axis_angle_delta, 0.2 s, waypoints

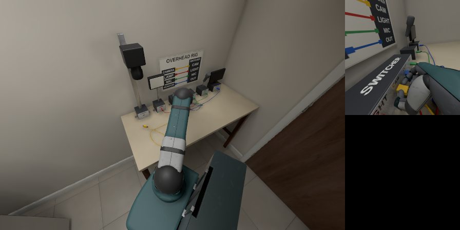R 347 -697 897, 71 -35 -61, -45 -89 -1, 7, tips 16 31 106, 18 62 108, 6 45 62. Base. Head -59 47. Camera -20 105 1629, 36 -59 -73, -86 -52 0

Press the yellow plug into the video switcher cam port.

position: 0.8 -0.1 -0.1; rotation: -0.11 0.43 0.90 0.4; gripper: 0.0; thumb: 0.4 2.0 -1.1; index: 0.4 -2.0 -1.2; middle: 0.0 0.0 0.1
base: 0.0 0.0 0.0
